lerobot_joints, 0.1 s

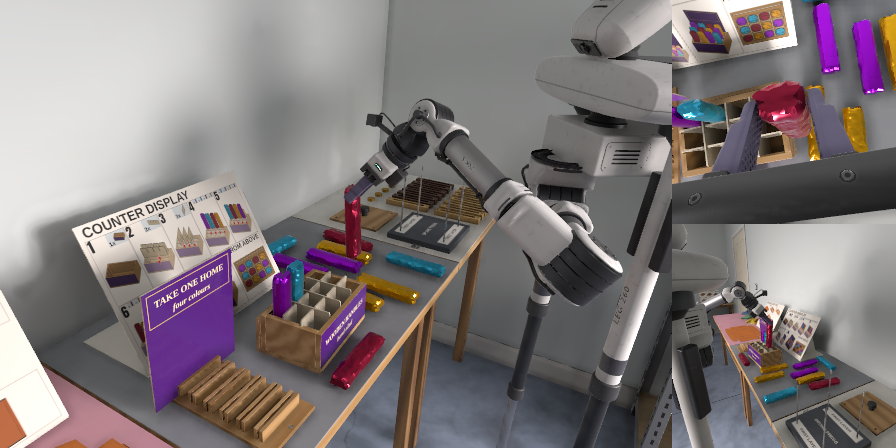R joints -71 92 56 131 87 80 -30, 668 -31 283, 55 -34 -77, -54 -84 -2, 39. Torso joints 585. Base. Camera 819 915 633, -11 -91 -40, -99 10 3
{"j1.pos": -70.6, "j2.pos": 92.0, "j3.pos": 56.2, "j4.pos": 131.2, "j5.pos": 86.6, "j6.pos": 79.7, "j7.pos": -30.5, "grip.pos": 35, "t1.pos": 585.2, "forward.pos": 0.0, "left.pos": 0.0, "turn_left.pos": 0.0}

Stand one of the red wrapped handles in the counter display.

{"j1.pos": -76.2, "j2.pos": 82.8, "j3.pos": 56.9, "j4.pos": 130.0, "j5.pos": 92.2, "j6.pos": 73.1, "j7.pos": -20.5, "grip.pos": 32, "t1.pos": 585.2, "forward.pos": 0.1, "left.pos": 0.0, "turn_left.pos": 0.0}
